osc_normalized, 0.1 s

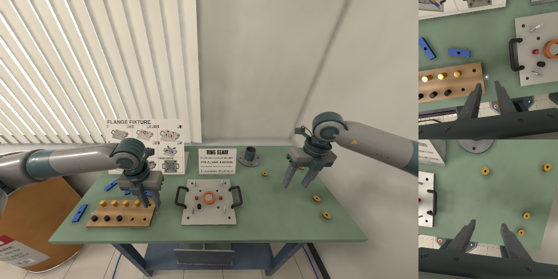R 488 -338 297, 0 0 -100, 0 -100 0, 66. L 438 220 241, 1 -1 -100, 0 -100 1, 34. Base. Head 0 35. Camera 143 -1 758, 81 0 -58, 0 -100 0

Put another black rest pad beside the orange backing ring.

[0.000, 0.000, 0.000, 0.000, 0.000, 0.000, -0.03, -0.023, 0.137, 0.000, 0.000, 0.000, 0.000, 0.46, 0.000, 0.000, 0.000, 0.000, 0.000]
